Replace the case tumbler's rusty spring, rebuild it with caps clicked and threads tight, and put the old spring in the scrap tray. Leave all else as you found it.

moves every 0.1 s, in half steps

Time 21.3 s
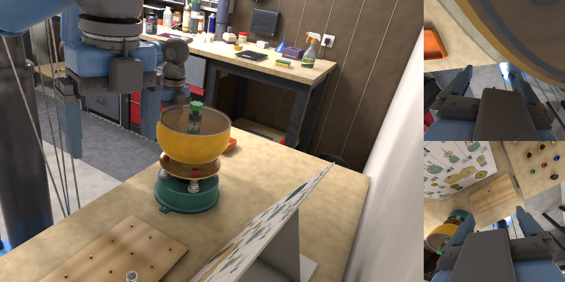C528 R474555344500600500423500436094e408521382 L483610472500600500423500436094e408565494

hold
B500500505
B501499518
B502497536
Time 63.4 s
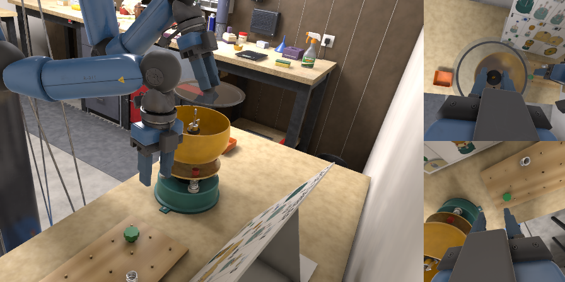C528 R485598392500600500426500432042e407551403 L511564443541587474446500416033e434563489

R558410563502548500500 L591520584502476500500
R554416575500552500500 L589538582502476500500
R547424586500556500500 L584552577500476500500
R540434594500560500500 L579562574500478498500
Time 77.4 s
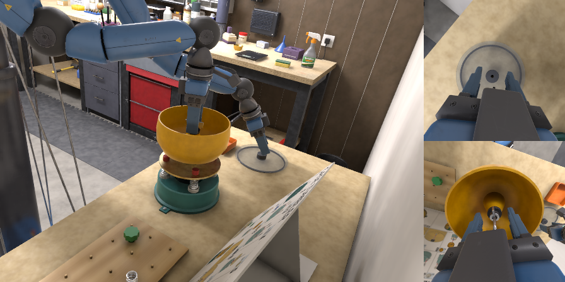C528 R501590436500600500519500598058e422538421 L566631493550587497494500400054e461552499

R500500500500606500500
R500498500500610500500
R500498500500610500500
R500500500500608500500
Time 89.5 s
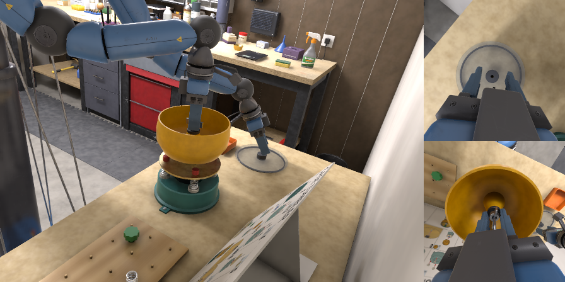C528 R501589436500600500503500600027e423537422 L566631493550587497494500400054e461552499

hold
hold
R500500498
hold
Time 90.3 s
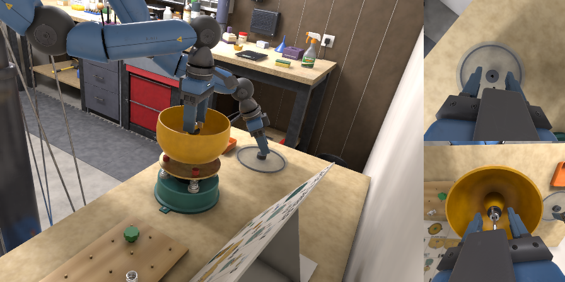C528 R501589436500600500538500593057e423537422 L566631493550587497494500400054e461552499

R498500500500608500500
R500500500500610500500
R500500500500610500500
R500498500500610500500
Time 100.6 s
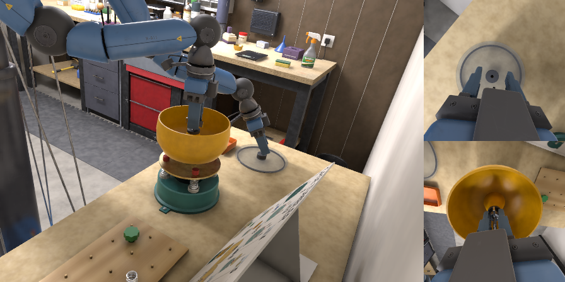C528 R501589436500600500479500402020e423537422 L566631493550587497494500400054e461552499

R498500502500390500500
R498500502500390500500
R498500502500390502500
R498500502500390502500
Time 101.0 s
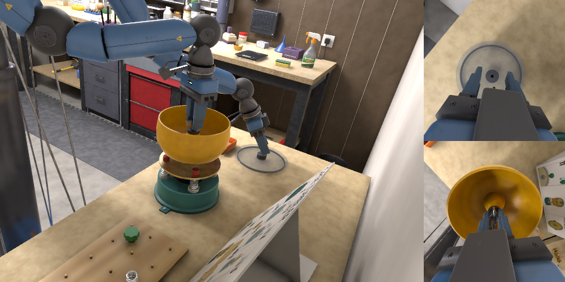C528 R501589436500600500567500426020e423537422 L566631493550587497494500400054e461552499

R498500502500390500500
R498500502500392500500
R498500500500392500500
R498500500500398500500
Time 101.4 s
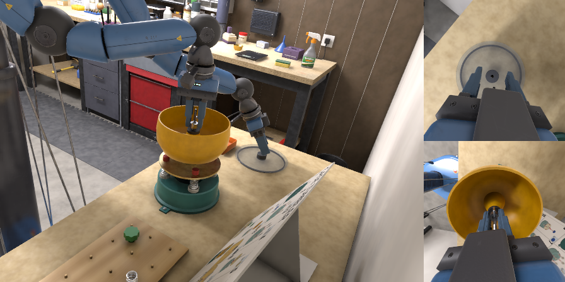C528 R501589436500600500599500490020e422537422 L566631493550587497494500400054e461552499

R498496500500436500500
R498494500500478500500
R500494500
hold
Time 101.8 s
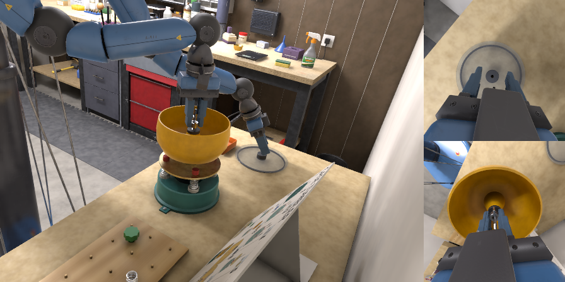C528 R501588436500600500596500529020e422537422 L566631493550587497494500400054e461552499

hold
hold
R498484500
R500466500
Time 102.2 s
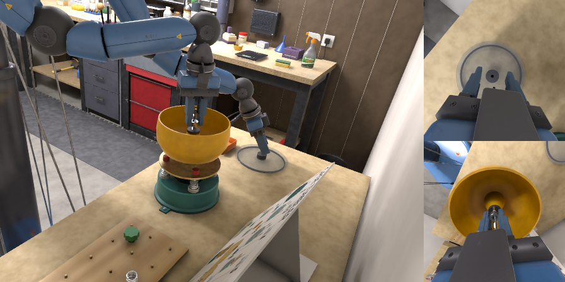C528 R501587436500600500596500528020e423537422 L566631493550587497494500400054e461552499

R500446500
R500430500
R502434492502502492500
R503448478504504482500
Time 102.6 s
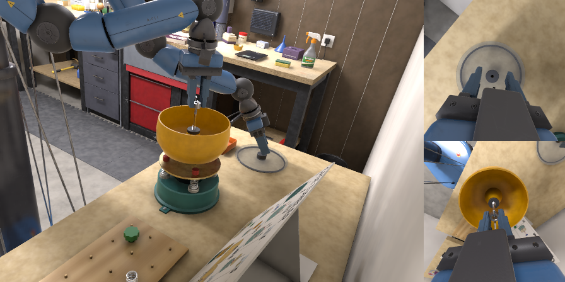C528 R501575436502600500596499528020e424536421 L566631493550587497494500400054e461552499

R501474445505512466500
R500496412506520452500
R487522395506528450500
R475548397507532458500
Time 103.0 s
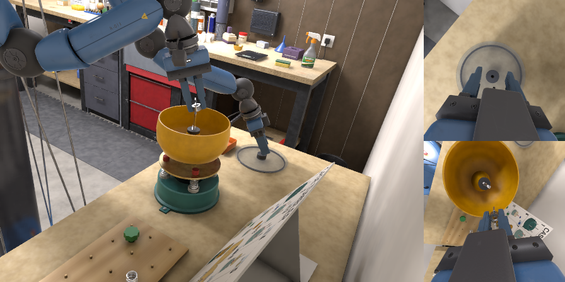C528 R502571422530595502594470516020e408550413 L566631493550587497494500400054e461552499

R460574420508534473500
R450592447511536486500
R443604478512534501500
R440610504514530513500
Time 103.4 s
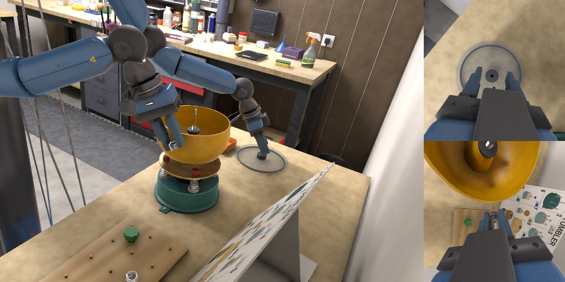C528 R490591406545589499588456486020e387561409 L566631493550587497494500400054e461552499

R438612522514526523500
R437610536512522529500
R440608545509520533500
R445604548507518536500
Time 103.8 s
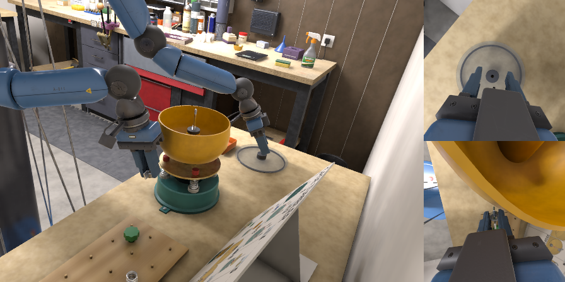C528 R477616413525597500591476466020e382563410 L566631493550587497494500400054e461552499

R454596543502514537500
R464588535501510535500
R479574522499504522500
R492556509500502510500
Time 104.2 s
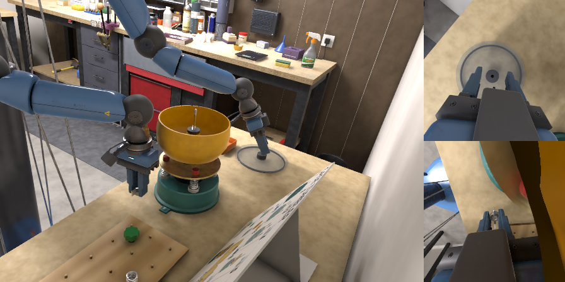C528 R469636420501600500591499459020e390560413 L566631493550587497494500400054e461552499

R498536502
R498522500
R498510500
hold
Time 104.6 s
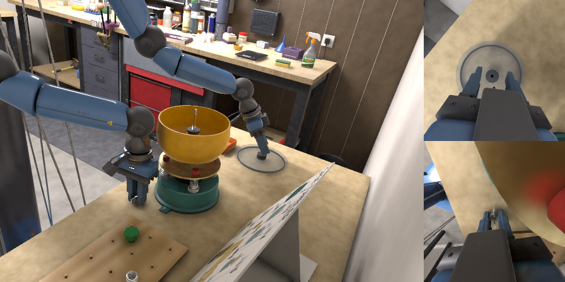C528 R468642421500600500591500458020e393559413 L566631493550587497494500400054e461552499

hold
hold
R500500500
R500498500500500500522
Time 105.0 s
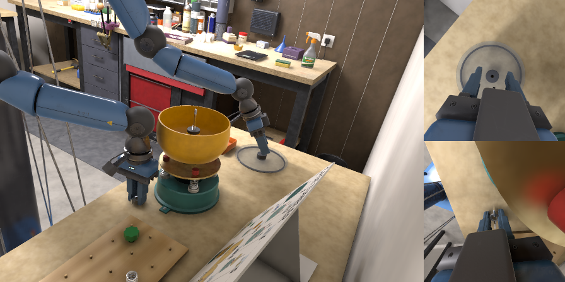C528 R468642421500600500591500458020e393559413 L566631493550587497494500400054e461552499

hold
hold
hold
hold
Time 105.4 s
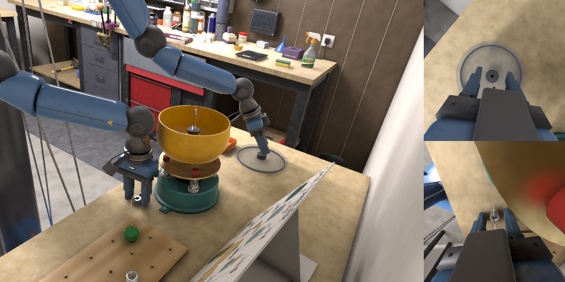C528 R469642421500600500591500458042e392559413 L566631493550587497494500400054e461552499

hold
R500498500
R498484500
R500466498500500500508
R503446496501500494500
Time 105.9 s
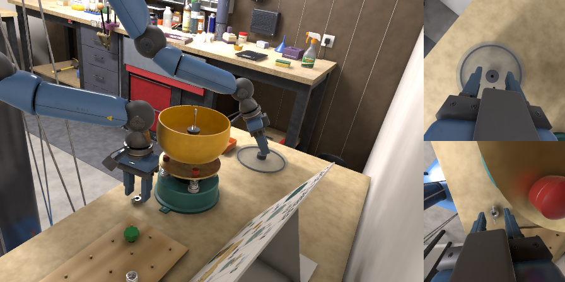C528 R469638420500600500591500458042e391560413 L566631493550587497494500400054e461552499

R508432489501502486500
R524420474501506476500
R539408459501510465500
R551402453502514464500
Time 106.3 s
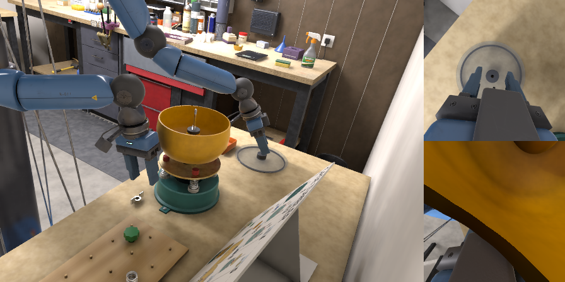C528 R475618414522598501586481453050e383563411 L566631493550587497494500400054e461552499

R555398452503516466500
R558396459503518468500
R558394469504520472500
R559392484506522481500
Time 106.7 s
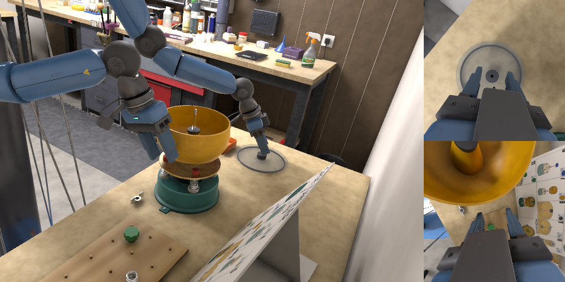C528 R488594406543590499572465440050e384562409 L566631493550587497494500400054e461552499

R558392498511522488500
R553398521515524497500
R548406545517526508500
R538424571515526524500
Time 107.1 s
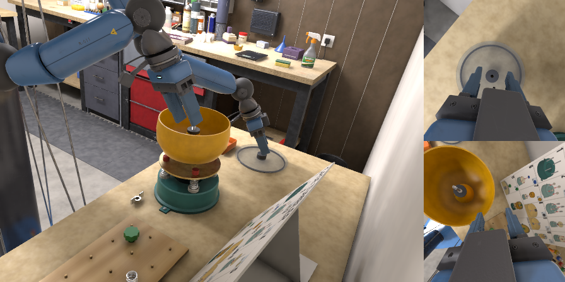C528 R499573413541591501560474424050e400555410 L566631493550587497494500400054e461552499

R528446590515526536500
R514476597509522545500
R503504593502518547500
R496530567500512539500
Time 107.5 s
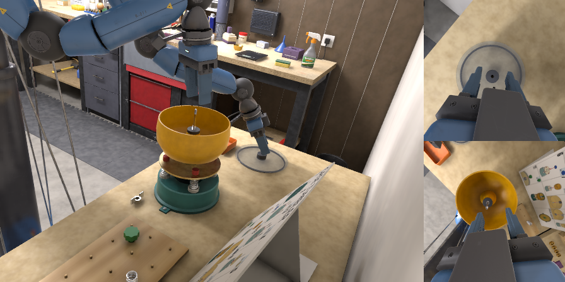C528 R502570433509600501552496414050e421540419 L566631493550587497494500400054e461552499

R493550535499506526500
R493568513499502514500
R498574502
R498570498
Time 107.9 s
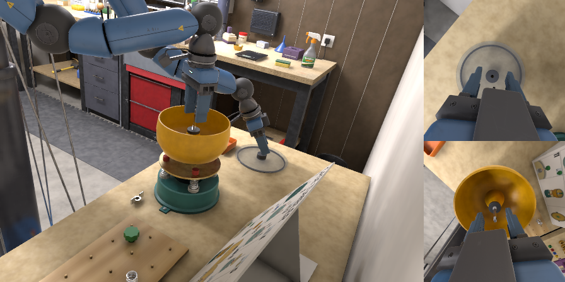C528 R501585436499600500550500413050e424536422 L566631493550587497494500400054e461552499

R500556500
R500538500
R500524500500500500460
R500512500500500500460
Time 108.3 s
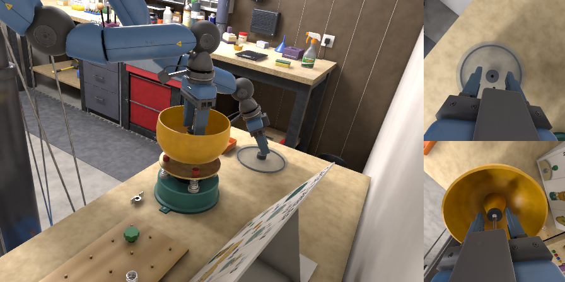C528 R501593436499600500550500413050e423537421 L566631493550587497494500400054e461552499

R498502500500500500460
R498498500
R500498500500500500460
R500498500500500500468
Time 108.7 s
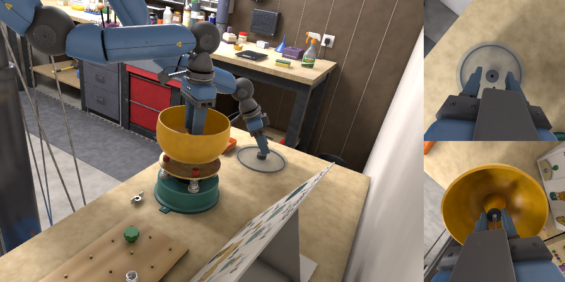C528 R501592436500600500550500413031e423537422 L566631493550587497494500400054e461552499

hold
hold
R500486500 L496482497500502500486
R500468500 L489460492500506500500
R498446500 L477430481500512498500
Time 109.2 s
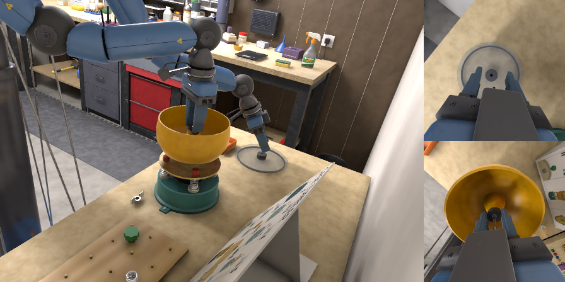C528 R501589436499600500550500413031e423537422 L565627492550587496492500400054e459554499

R498430500 L463408472502518498500
R498432500 L449398463502522498500
R498444500500500498500 L440398453501524496500
R492464488501502494500 L435404448501524496500
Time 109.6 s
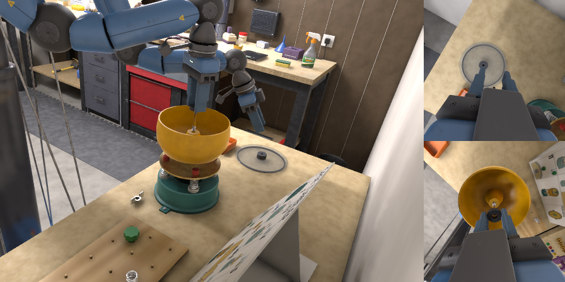C528 R501575436500600500550500413031e424535422 L554606484551586489477502403040e445560498

R484484470502506492500 L430410444501524496500
R465502444501512488500 L423418439501526496500
R447514423501518484500 L418426434501526496500
R432530416503524486500 L412434431501524494500
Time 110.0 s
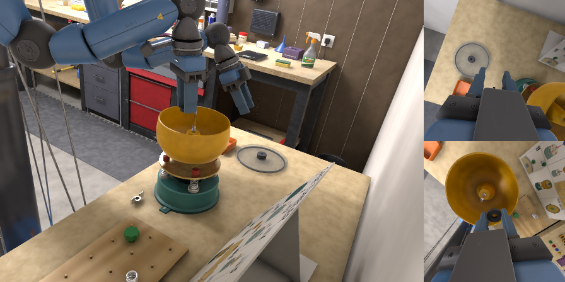C528 R494575424510599501542497409031e414546416 L538587471551584481459504409040e434564497

R423542420502526490500 L408444430501522494500
R418556432501526494500 L417460438501520496500
R417568446502528498500 L430478446501518496500
R420582463501526504500 L449498461501512496500
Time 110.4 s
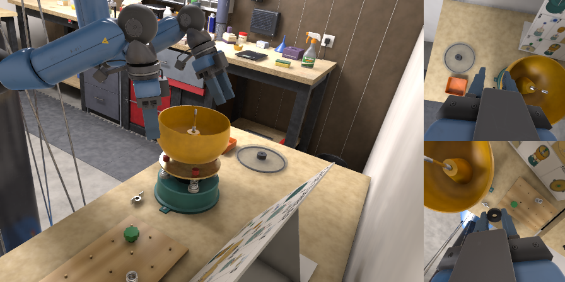C528 R476587409515599501522497403031e393559409 L520578458551582474446507416040e423566498

R425590478500524508500 L468516475500508498500
R432600492502522511500 L486534489
R441606500504520511500 L496546497
R450610506501516513500 L500540500
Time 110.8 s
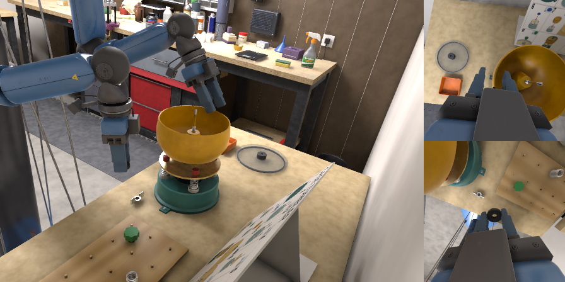C528 R461609406508600500505500400031e377564409 L516584454551582473443508418040e418566500

R459612510501512513500 L500526500
R473606511500508508500 L500512500
R484596509501504506500 L500504500
R493576505501502504500
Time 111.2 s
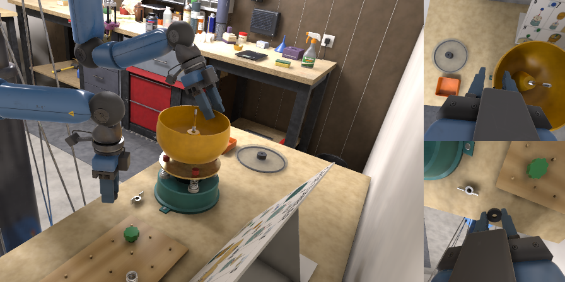C528 R454633408500600500499500400031e374565409 L516588454551582472443508418040e416566500

R500554502
R500536500
R500520500 L500498500500500500460
R500508500
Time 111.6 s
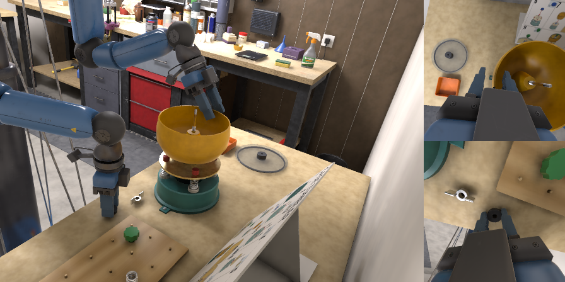C528 R454642408500600501498501400031e376564409 L516588454551582472443508418040e417566500

hold
hold
hold
hold
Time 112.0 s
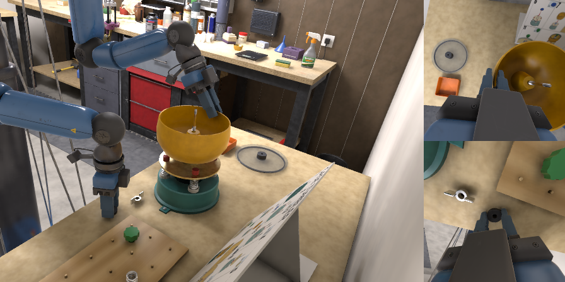C528 R454642408500600501498501400031e376564409 L516588454551582472443508418008e417566500

L500500502
hold
hold
hold
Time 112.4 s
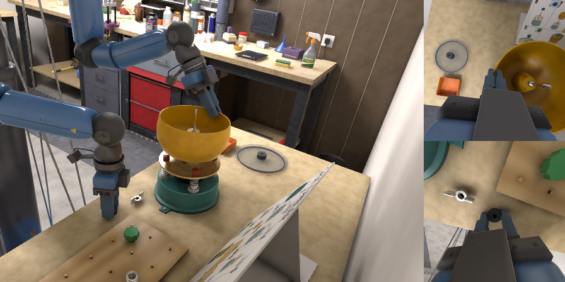C528 R454642408500600501498501400031e376564409 L516588454551582474443509418006e416566500

R500500502500500500519
hold
hold
hold
hold
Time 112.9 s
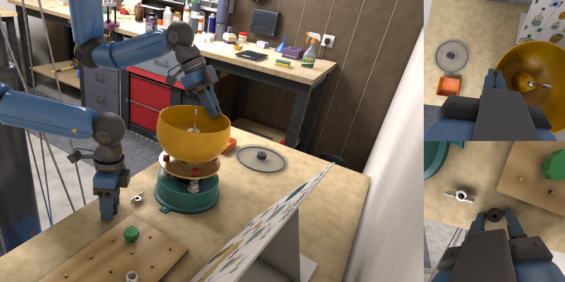C528 R454642408500600501498501400050e376564409 L516588454552582474444509418006e416566500

hold
L498490502
L498476500
L498450500
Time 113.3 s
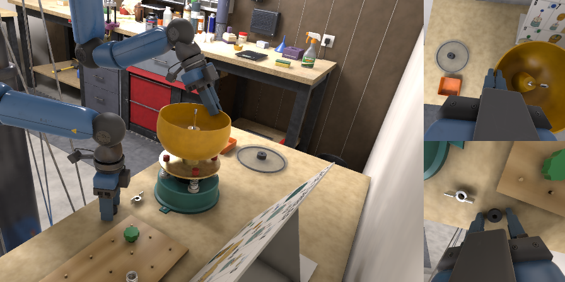C528 R454642408500600501498501400050e376564409 L516586454551582474443509418006e417566500

L498424502
L498408502
L498400500
R498490500 L498406500
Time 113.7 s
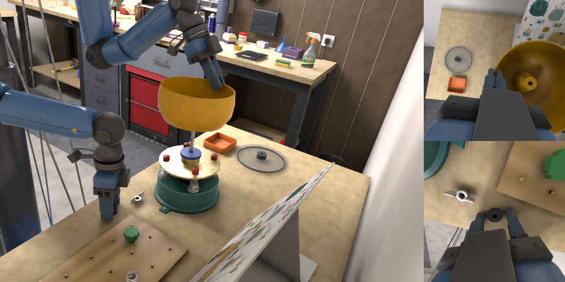C528 R454642408500600501498501400050e376564409 L515568454551582473443508418006e426565496

R500476498 L500416500
R504462503500500500486 L508434502498498500500
R511450508500498500500 L519450506500494502500
R523434519500496500500 L541474519500488502500
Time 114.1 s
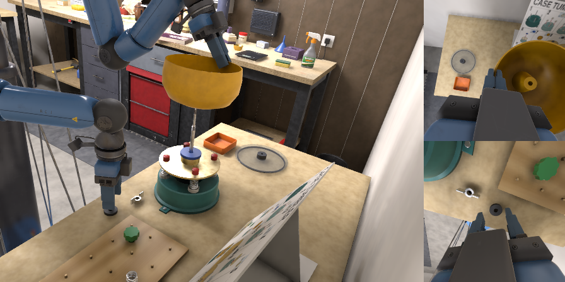C528 R455632409500600501499501400041e376564409 L519552455551582474445508417006e437563491

R541416531500492500500 L571502531500480500500
R555408540500490502500 L586536537500476500500
R565410548500490502500 L588568537500476500500
R572420554500488500500 L579592535500478500500
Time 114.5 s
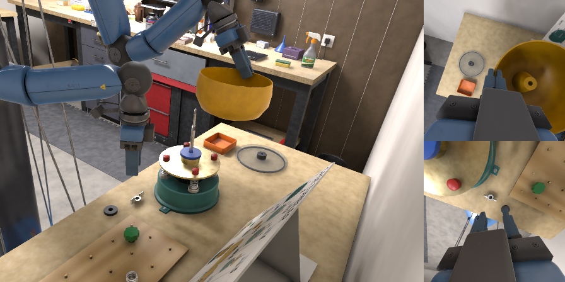C528 R468613419500600500507500400036e387561412 L537563463555582485461509408006e443561492

R574434556500486500500 L565604530500480500500
R569454553500488500500 L554610524498484500500
R560478547500490500500 L547614520498486498500
R542500533500492500500 L541618519498488498500
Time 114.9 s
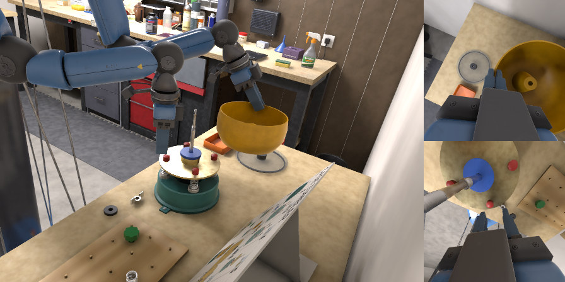C528 R483605430499600500516500401036e403553417 L550588469557582492473509404006e442561493

R523512517 L536620516498490500500
R509512506 L528616512500492500500
R502506500 L519606508500494500500
L509590504
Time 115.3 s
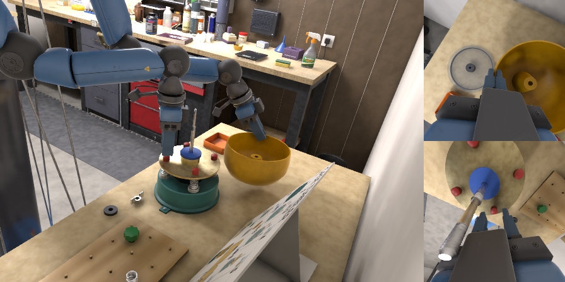C528 R485607432499600500516500401036e407551418 L556610471557582496479510403006e444561493

L502568502498500500500
L498546500
L496530499498500500500
L498516500
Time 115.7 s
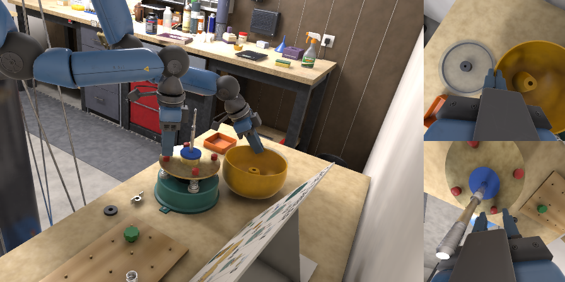C528 R485607432500600500516500401036e406551418 L556622472558582496479510403006e446560493

hold
hold
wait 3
R502500500
hold
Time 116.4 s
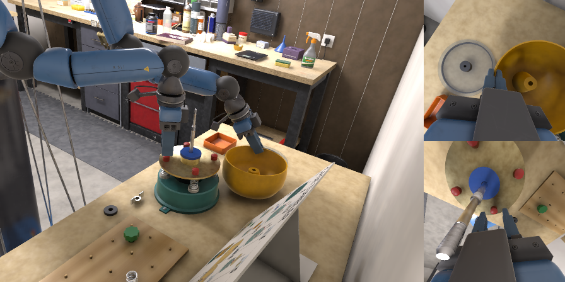C528 R485607432500600500516500401036e407551418 L556622472558581496479509403006e446560493

hold
hold
L498504498500500500534
hold
hold
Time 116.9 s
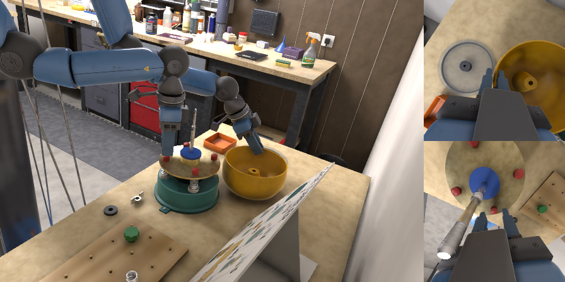C528 R485607432500600500516500401036e407551418 L556622471558581496479510403021e446560493

hold
hold
hold
R498504500 L500492502
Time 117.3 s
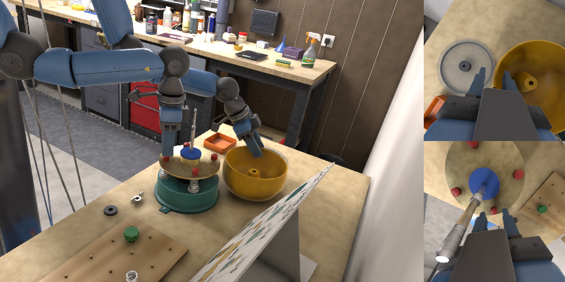C528 R485607431500600500516500401036e407551418 L556623471558581496479510403040e446560493

R500512502 L500482502
R500522502500498498500 L500470500
R500526502 L500460500
R500524502500500500500 L500464500
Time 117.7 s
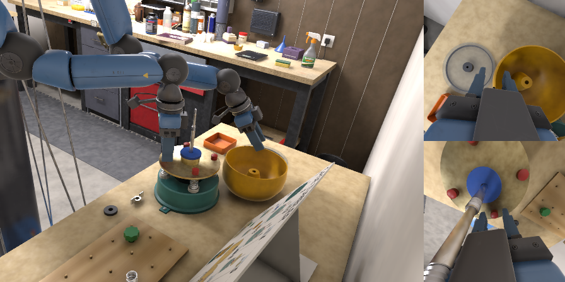C528 R485612432500600500517500402036e406551418 L556616472558581496479509403040e445560494

R500516500 L500474500
R500510500 L500486500
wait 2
R500498500500500500464
hold
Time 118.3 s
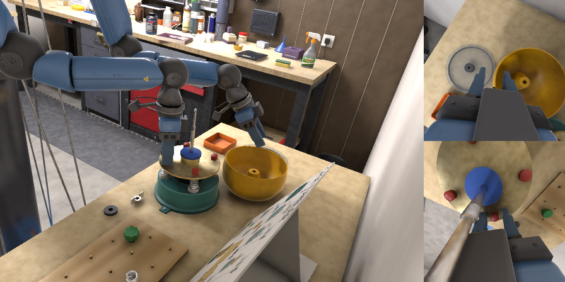C528 R485614432500600500517500401036e407551418 L556613472558581496479510403040e445560494

hold
hold
hold
hold
